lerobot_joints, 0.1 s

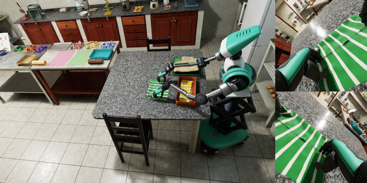R joints 57 15 -38 66 22 -66 26, 688 -126 810, 1 1 -100, 100 5 1, 37, tips 15 20 124, 21 73 125, 4 73 126, -12 74 122, -27 76 109. L joints 61 16 -49 65 26 -63 33, 688 101 805, 2 0 -100, -100 5 -2, 38, tips 15 -20 124, 21 -73 126, 4 -73 125, -13 -74 122, -27 -76 109. Torso joints 225. Base. Camera 431 1391 2109, 26 -69 -68, -96 -23 -13
{"right_j1.pos": 56.8, "right_j2.pos": 15.0, "right_j3.pos": -38.2, "right_j4.pos": 66.3, "right_j5.pos": 21.9, "right_j6.pos": -65.9, "right_j7.pos": 25.9, "right_grip.pos": 39, "right_thumb_x.pos": 15.0, "right_thumb_y.pos": 20.5, "right_thumb_z.pos": 124.2, "right_index_x.pos": 20.9, "right_index_y.pos": 73.1, "right_index_z.pos": 125.2, "right_middle_x.pos": 4.0, "right_middle_y.pos": 72.8, "right_middle_z.pos": 125.6, "right_ring_x.pos": -12.4, "right_ring_y.pos": 74.3, "right_ring_z.pos": 121.8, "right_little_x.pos": -27.3, "right_little_y.pos": 76.0, "right_little_z.pos": 109.3, "left_j1.pos": 61.1, "left_j2.pos": 16.0, "left_j3.pos": -48.6, "left_j4.pos": 64.5, "left_j5.pos": 25.7, "left_j6.pos": -63.4, "left_j7.pos": 33.1, "left_grip.pos": 40, "left_thumb_x.pos": 15.2, "left_thumb_y.pos": -20.0, "left_thumb_z.pos": 124.2, "left_index_x.pos": 20.9, "left_index_y.pos": -73.0, "left_index_z.pos": 125.5, "left_middle_x.pos": 3.7, "left_middle_y.pos": -73.4, "left_middle_z.pos": 125.5, "left_ring_x.pos": -12.6, "left_ring_y.pos": -74.0, "left_ring_z.pos": 121.8, "left_little_x.pos": -27.1, "left_little_y.pos": -75.6, "left_little_z.pos": 109.4, "t1.pos": 224.6, "forward.pos": 0.0, "left.pos": 0.0, "turn_left.pos": 0.0}

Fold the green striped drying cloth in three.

{"right_j1.pos": 57.0, "right_j2.pos": 14.3, "right_j3.pos": -38.3, "right_j4.pos": 64.2, "right_j5.pos": 21.7, "right_j6.pos": -64.3, "right_j7.pos": 25.5, "right_grip.pos": 40, "right_thumb_x.pos": 15.2, "right_thumb_y.pos": 19.9, "right_thumb_z.pos": 124.4, "right_index_x.pos": 20.9, "right_index_y.pos": 72.8, "right_index_z.pos": 125.2, "right_middle_x.pos": 4.0, "right_middle_y.pos": 72.8, "right_middle_z.pos": 125.6, "right_ring_x.pos": -12.5, "right_ring_y.pos": 74.2, "right_ring_z.pos": 121.8, "right_little_x.pos": -27.3, "right_little_y.pos": 75.4, "right_little_z.pos": 109.4, "left_j1.pos": 62.3, "left_j2.pos": 14.5, "left_j3.pos": -48.5, "left_j4.pos": 60.9, "left_j5.pos": 26.0, "left_j6.pos": -61.8, "left_j7.pos": 31.9, "left_grip.pos": 40, "left_thumb_x.pos": 15.0, "left_thumb_y.pos": -19.6, "left_thumb_z.pos": 124.1, "left_index_x.pos": 20.9, "left_index_y.pos": -73.0, "left_index_z.pos": 125.5, "left_middle_x.pos": 3.7, "left_middle_y.pos": -73.3, "left_middle_z.pos": 125.5, "left_ring_x.pos": -12.6, "left_ring_y.pos": -73.9, "left_ring_z.pos": 121.8, "left_little_x.pos": -27.1, "left_little_y.pos": -75.4, "left_little_z.pos": 109.4, "t1.pos": 224.6, "forward.pos": 0.0, "left.pos": 0.0, "turn_left.pos": 0.0}
